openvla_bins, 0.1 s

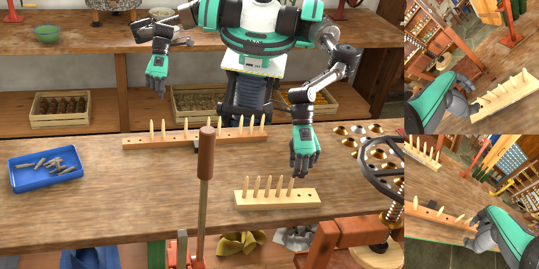R -146 -150 1432, -5 80 59, -10 59 -80, 19, tips 15 23 125, 15 70 125, 6 44 74, -10 41 66, -21 39 59. L 281 104 1189, -4 80 60, -10 -60 80, 31, tips 15 -24 125, 24 -70 125, 6 -69 125, -10 -40 66, -22 -39 60. Base. Camera 913, 6 -81 -59

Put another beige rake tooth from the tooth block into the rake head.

128 128 128 128 128 128 48 128 128 128 128 128 128 128 128 128 128 128 128 128 128 128 127 135 133 128 128 128 68 128 125 127 128 129 128 128 131 127 128 128 128 129 128 127 128 128 128
